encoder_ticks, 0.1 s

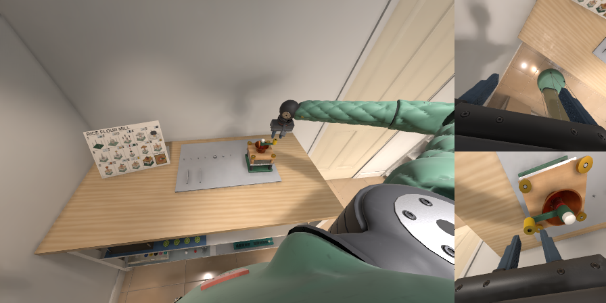R joints 83 87 -100 116 -111 67 61, 625 -602 252, 23 -12 -97, 45 89 0, 36. L joints -2 113 14 112 115 -91 25, 589 555 633, 0 0 -100, 0 -100 0, 110. Torso joints 911. Base. Head -26 45. Camera 133 -37 813, 63 -31 -71, -44 -90 0
2996,3041,914,3364,784,2813,2737,36,2023,3329,2206,3320,3357,1008,2336,110,911,0,0,2048,1750,2556

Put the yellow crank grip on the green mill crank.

3015,3050,950,3381,812,2863,2728,60,2023,3329,2206,3320,3357,1008,2336,110,911,0,0,2048,1751,2556
